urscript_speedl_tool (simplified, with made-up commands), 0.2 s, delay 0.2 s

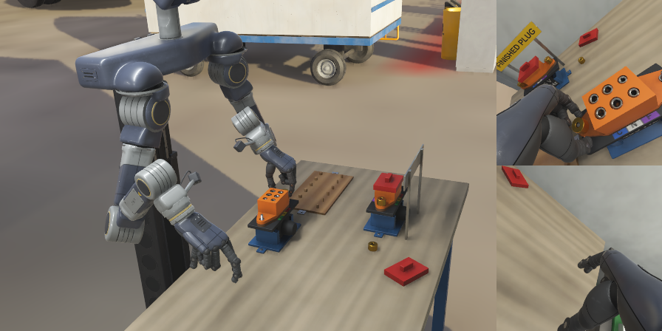R -120 661 958, 0 100 0, 88 0 -47, 95, tips 15 -8 124, 23 102 126, 6 102 126, -10 40 66, -21 39 59. L 53 705 1403, 0 100 0, -89 0 45, 19, tips 15 -23 124, 16 -71 126, 7 -43 74, -10 -41 66, -22 -39 60. Base. Camera 1668, -3 40 92, 100 7 0

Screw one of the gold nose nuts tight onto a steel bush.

right: speedl(in_tool([-0.005, 0.001, 0.002, 0.00, 0.00, 0.00]), a=5)
right: rq_move(3)
right: set_thumb([0.000, 0.000, 0.000])
right: set_index([0.000, 0.000, 0.000])
right: set_middle([0.000, 0.000, 0.000])
right: set_ring([0.000, 0.000, 0.000])
right: set_little([0.000, 0.000, 0.000])
left: speedl(in_tool([0.007, 0.000, 0.000, 0.01, -0.02, -1.27]), a=5)
left: rq_move(203)
left: set_thumb([0.000, 0.000, 0.000])
left: set_index([-0.005, -0.009, 0.000])
left: set_middle([0.000, 0.000, 0.000])
left: set_ring([0.000, 0.000, 0.000])
left: set_little([0.000, 0.000, 0.000])
set_base([0.000, 0.000, 0.00])
